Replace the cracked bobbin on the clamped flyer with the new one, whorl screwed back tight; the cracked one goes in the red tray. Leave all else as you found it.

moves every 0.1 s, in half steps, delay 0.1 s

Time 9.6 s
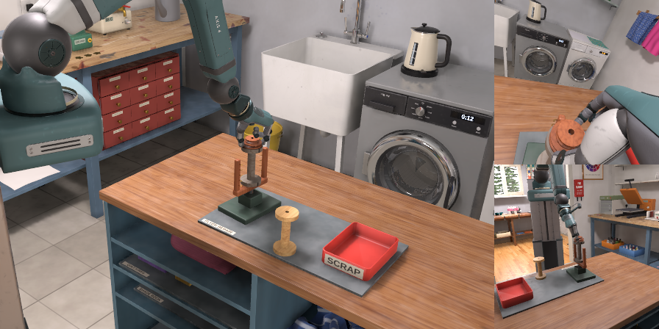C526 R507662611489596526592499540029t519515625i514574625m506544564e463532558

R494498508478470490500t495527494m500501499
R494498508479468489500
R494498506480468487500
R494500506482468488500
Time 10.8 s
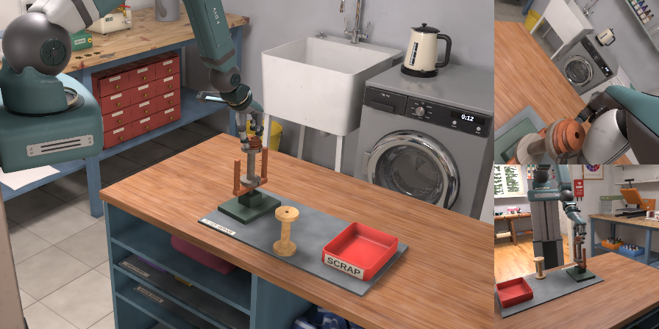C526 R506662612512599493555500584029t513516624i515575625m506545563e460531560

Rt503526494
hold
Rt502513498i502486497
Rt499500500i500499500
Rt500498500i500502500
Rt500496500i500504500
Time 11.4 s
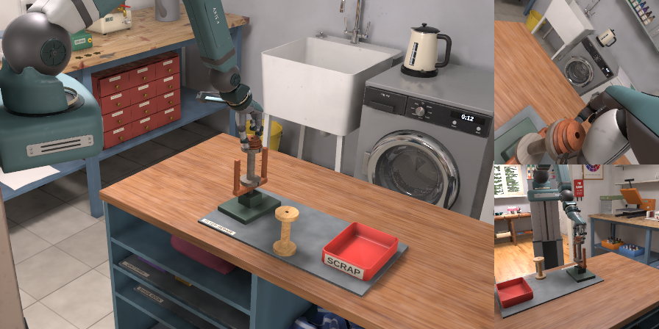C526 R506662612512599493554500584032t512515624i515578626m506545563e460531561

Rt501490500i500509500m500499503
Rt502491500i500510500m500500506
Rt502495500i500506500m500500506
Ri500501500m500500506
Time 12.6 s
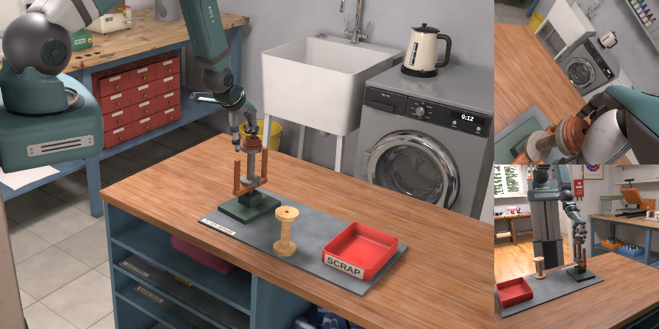C526 R499662610512599493552500585046t515507624i515592625m506543574e458528561

R462500468i500492500
R480500457499502502500i500492500
R500500454500506500500i499492500
R521502452500510500500i498494500
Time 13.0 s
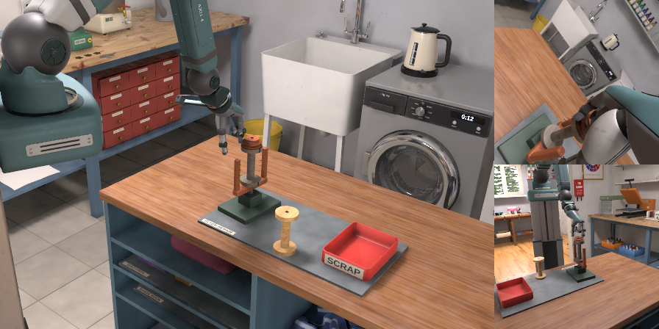C526 R494661603512599493553500585042t515507624i517584625m506543574e457526559

R538502459499512502500i497498500
R550500475499512502500i497502500
R554500493500510500500i498505500
R552500510i498507500
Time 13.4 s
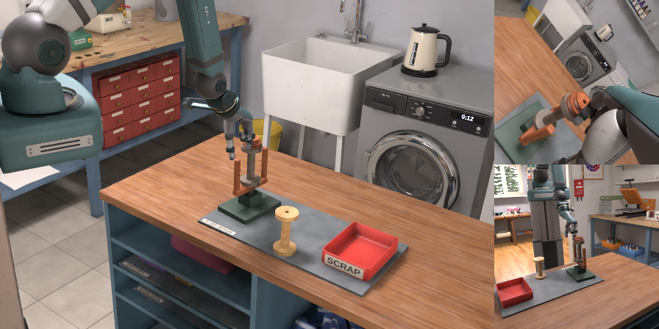C526 R502662598511599492559500581039t515507624i514578625m506543574e461526556

R540502526i499509500
R524500540500498500500i500509500
R503500545500494500500i501508500
R483500545500490500500i502505500
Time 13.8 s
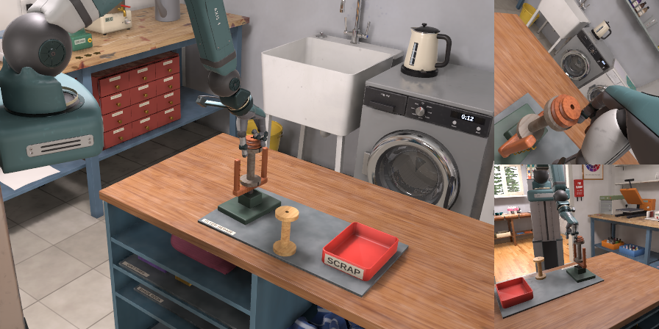C526 R507662605511599492558500581044t515507624i513588625m506543574e461529557

R465500536500490500500
R453500525500490500500i503498500
R449500507500490500500i503495501
R451498490i502492501
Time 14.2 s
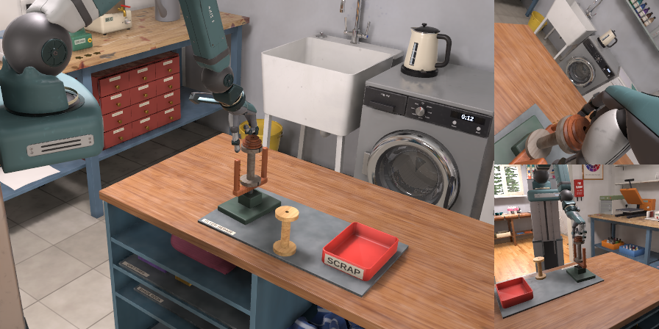C526 R499662610512599493552500585047t515507624i515594625m506543574e458528561

R463500471i501491501
R479500459500502500500i500491500
R498500453500506500500i499492500
R518500453500510500500i499493500
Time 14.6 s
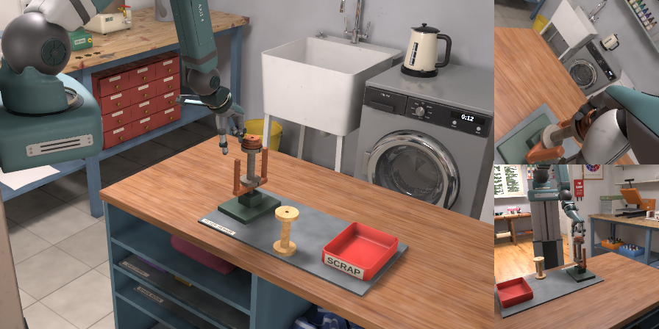C526 R494661603512599493553500585042t515507624i518585625m506543574e457525559

R537500461500512500500i498497500
R550500475499512502500i498501500
R555502491499510502500i497505500
R552502510500506500500i497508500
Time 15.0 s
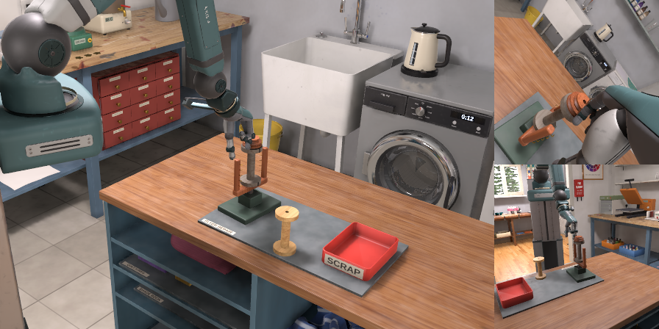C526 R502661597511599492559500581038t515507624i516577625m506543574e461526556

R540502526i498511500
R524500540500496500500i499511500
R503500545500492500500i500509500
R483500545500490500500
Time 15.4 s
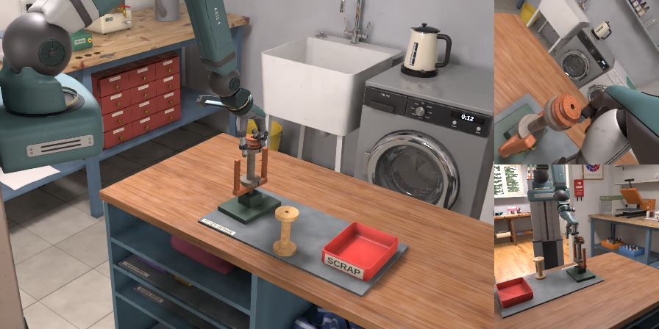C526 R507662605511599492558500581044t515507624i513589625m506543574e461529557

R465500536500490500500i502502500
R453500525500490500500i502498500
R449500507500492500500i503495500
R451498490500494500500i502492500
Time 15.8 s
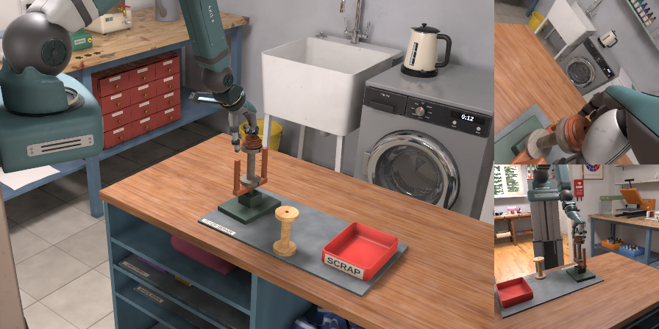C526 R499661610512599493552500585047t515507624i515594625m506543574e458528561

R463500471i501491501
R479500459500502500500i500491501
R498500453500506500500i499491501
R519500451500510500500i499492500
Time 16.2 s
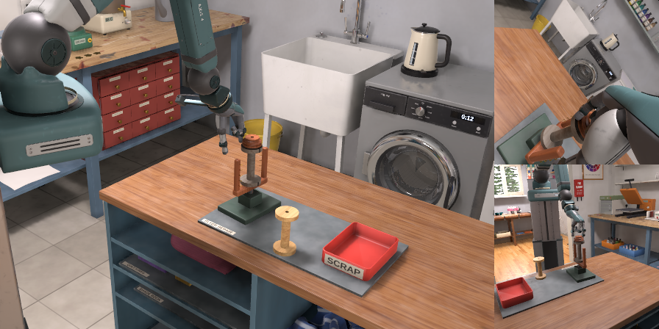C526 R494661603512599493552500585042t515507624i518585626m506543574e457525559

R538500459500512500500i498497500
R550500475500512500500i498501500
R554500493500510500500i497505500
R551500511i498508500
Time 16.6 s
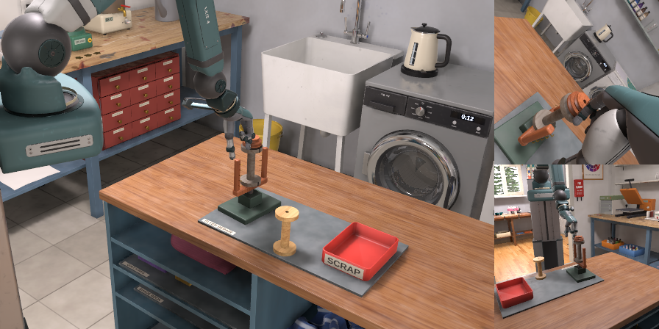C526 R502661598511599492559500581038t515507624i515577625m506543574e461526556

R540502526i498510500
R524502540500498500500i499511500
R502500547500494500500i500509499
R483500548500490500500i501506499
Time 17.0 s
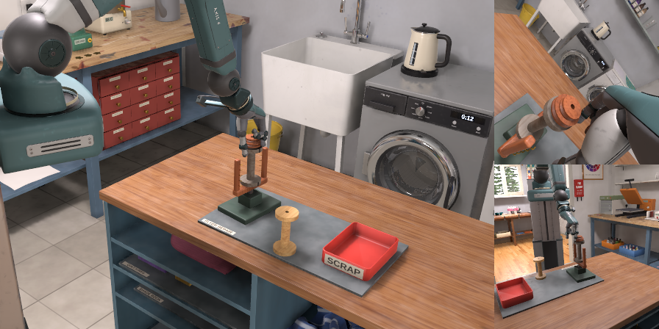C526 R507661605511599492558500581044t515507624i513589625m506543574e461529557

R480500537500492500500i502502500
R488498518i503498500
R495498504500498500500i502496501
Ri501496501
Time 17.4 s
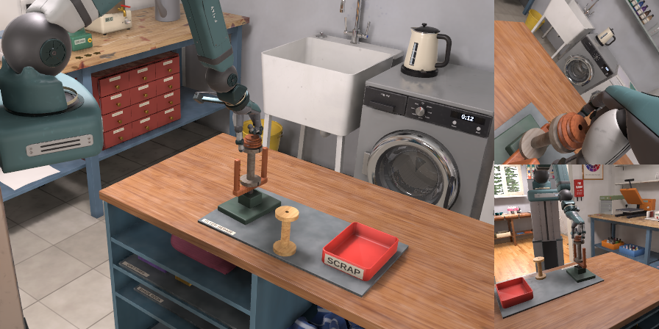C526 R505661610512599493555500584045t515507624i515591625m506543574e460529559

Ri500495501
R486500501500498500500i500495500
R464500503500494500500i500495500
R452500497500494500500i501493500
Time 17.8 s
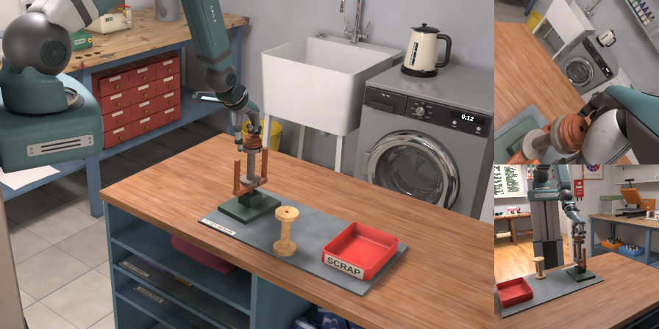C526 R502661610512599493553500585046t515507624i515592625m506543574e458528560

R451498485500494500500i501491501
R462500468499498502500i500490501
R480500457499502502500i499491500
R501500453500506500500i499493500
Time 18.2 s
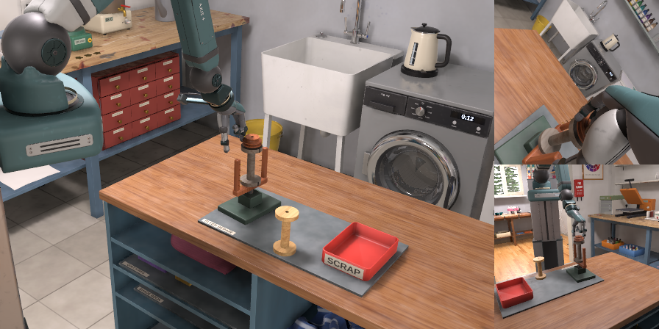C526 R494661605512599493552500586042t515507624i516584626m506543574e456525560

R520500454500510500500
R536500463500512500500i499500500
R547500475500512500500i498503500
R552500492500510500500i498506500
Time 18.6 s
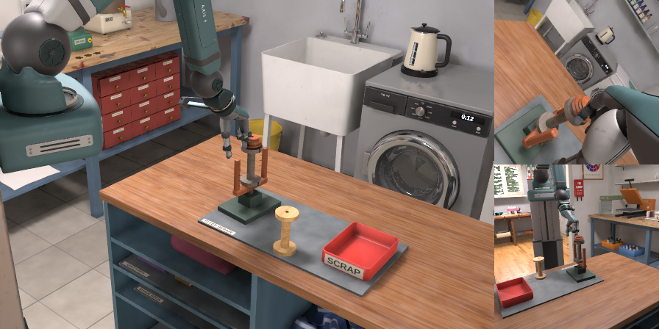C526 R499661598511599492558500582038t515507624i516578626m506543574e460525556

R551500511i498508500
R538500527i499509499
R522500539500498500500i500509499
R502500547500494500500i501507499
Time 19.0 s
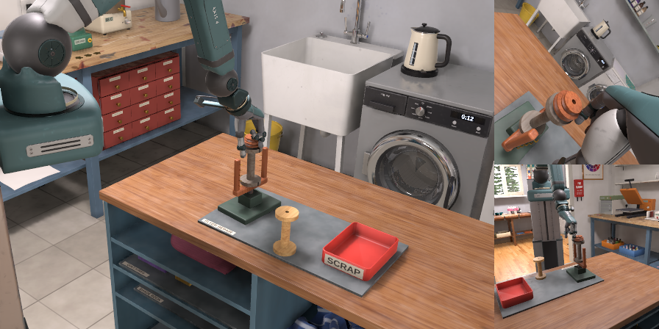C526 R507661602511599492559500581042t515507624i513585625m506543574e462528556

R483500545500490500500i502505500
R466500538500488500500
R453498525500488500500i503498501
R449500507500492500500i502495501
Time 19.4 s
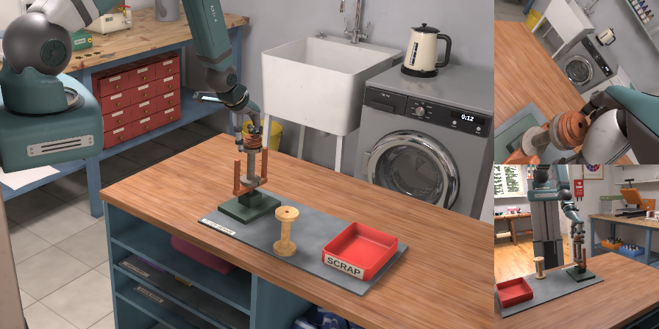C526 R502661610512599493553500585047t515507624i515594624m506543574e458528560

R452500488500494500500i501493501
R463500471500498500500i500492501
R480500462500502500500i499492501
R499502456500506500500
